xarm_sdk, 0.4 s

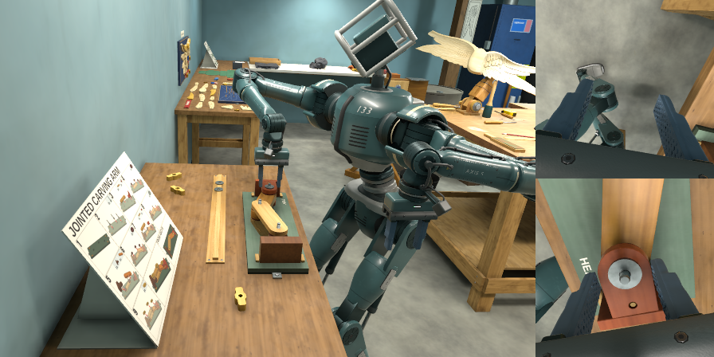R 322 -126 96, 0 0 -100, 92 -39 0, 50. L 272 420 157, 0 0 -100, 94 -34 0, 60. Base. Camera 957 973 631, -46 -80 -38, -88 47 6
right.set_servo_cartesian([321.6, -126.1, 95.6, -179.8, -0.2, 66.8])
right.set_gripper_position(390)
left.set_servo_cartesian([271.8, 420.3, 157.0, -180.0, 0.0, 69.9])
left.set_gripper_position(464)
base.move(0.0, 0.0, 0.0)

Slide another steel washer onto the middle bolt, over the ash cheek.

right.set_servo_cartesian([343.1, -177.3, 134.3, -179.9, -0.3, 66.8])
left.set_servo_cartesian([271.7, 420.3, 157.1, -180.0, 0.0, 69.9])
